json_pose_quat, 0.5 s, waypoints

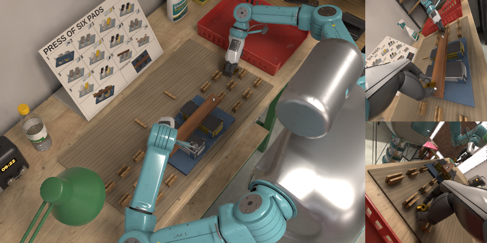R 474 -319 926, 0 -1 -100, -23 97 -1, 15, tips 15 26 124, 15 68 125, 7 43 75. L 430 114 1016, 0 0 -100, -67 74 0, 5, tips 16 -33 124, 16 -61 125, 7 -45 62. Base. Camera -11 597 2107, 35 -43 -83, -79 -62 0
{"right": {"position": [0.474, -0.319, 0.926], "rotation": [0.001, -0.115, 0.993, -0.005], "gripper": 0.015, "thumb": [0.015, 0.026, 0.124], "index": [0.015, 0.068, 0.125], "middle": [0.007, 0.043, 0.075]}, "left": {"position": [0.430, 0.114, 1.016], "rotation": [0.001, -0.357, 0.934, -0.001], "gripper": 0.005, "thumb": [0.016, -0.033, 0.124], "index": [0.016, -0.061, 0.125], "middle": [0.007, -0.045, 0.062]}, "base": [0.000, 0.000, 0.000]}

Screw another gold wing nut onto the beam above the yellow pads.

{"right": {"position": [0.474, -0.319, 0.924], "rotation": [0.001, -0.115, 0.993, -0.006], "gripper": 0.008, "thumb": [0.015, 0.031, 0.124], "index": [0.015, 0.064, 0.125], "middle": [0.006, 0.044, 0.075]}, "left": {"gripper": 0.000, "thumb": [0.017, -0.043, 0.121], "index": [0.017, -0.051, 0.122]}}
